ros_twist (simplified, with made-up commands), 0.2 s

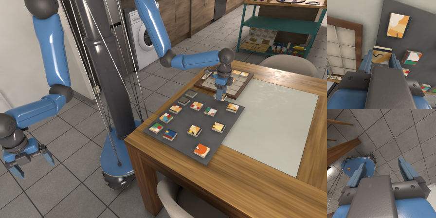R 445 -457 854, 0 0 -100, 0 -100 0, 94. L 450 439 814, 0 0 -100, 44 -90 0, 49. Base. Camera 1068 -208 1452, -69 33 -64, 49 87 -8

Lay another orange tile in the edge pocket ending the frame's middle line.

right_twist: {linear: {x: 0.000, y: 0.000, z: 0.000}, angular: {x: 0.00, y: 0.00, z: 0.00}}
right_gripper: {position: 0.094}
left_twist: {linear: {x: -0.065, y: 0.200, z: 0.025}, angular: {x: 0.00, y: -0.01, z: -0.05}}
left_gripper: {position: 0.036}
cmd_vel: {linear: {x: 0.000, y: 0.000}, angular: {z: 0.00}}
